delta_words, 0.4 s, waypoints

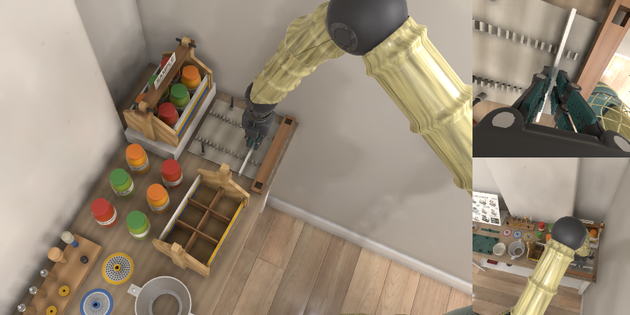R 101 1168 624, 0 100 0, 91 0 -41, 11. Camera 2003, 3 90 43, 100 -4 0

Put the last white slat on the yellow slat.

R down 27 near 1
